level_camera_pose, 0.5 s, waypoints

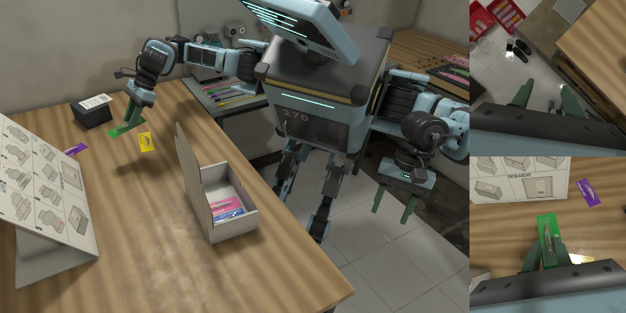R -346 575 889, -44 83 -34, -63 -1 78, 27. L 364 587 504, -17 94 -29, -85 0 53, 54. Base. Camera 1550, 0 63 77, 100 1 0
R413644472456583466437499578027 L591647376483594471415500553054 B500500500

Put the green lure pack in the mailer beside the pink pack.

R414643472456583466437498578023 L591647376482594471415500553054 B497563425
